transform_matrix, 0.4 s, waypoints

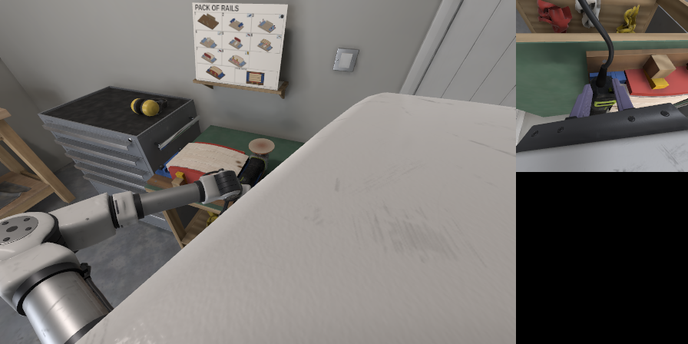R 587 -408 98, 32 -45 -83, 83 56 2, 37. Base. Head -52 42. Camera 221 -66 664, 46 -59 -67, -79 -62 0
matrix: -0.457 0.830 0.320 0.587 0.695 0.557 -0.454 -0.408 -0.555 0.015 -0.832 0.098; gripper: 0.037
base: 0.000 0.000 0.000
head: -0.907 0.733

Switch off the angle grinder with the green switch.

matrix: -0.457 0.830 0.320 0.587 0.695 0.557 -0.454 -0.410 -0.555 0.015 -0.832 0.099
